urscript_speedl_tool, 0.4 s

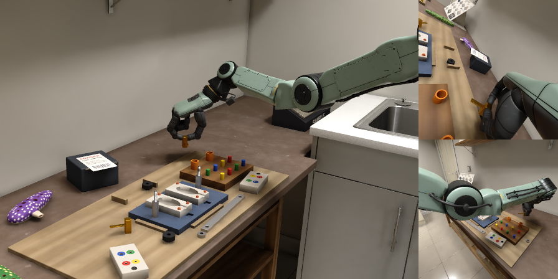R -56 586 1645, -12 99 2, -98 -11 -18, 3, tips 22 39 128, 25 68 130, 8 53 77, -13 50 68. Base. Camera 1477, 2 33 94, 100 -5 0

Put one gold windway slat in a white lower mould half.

speedl(in_tool([-0.005, 0.010, -0.092, 0.00, 0.00, 0.00]), a=5)
rq_move(255)
set_thumb([0.000, 0.000, 0.000])
set_index([0.000, 0.000, 0.000])
set_middle([0.000, 0.003, -0.002])
set_ring([0.000, 0.004, 0.001])
set_base([0.000, 0.000, 0.000])
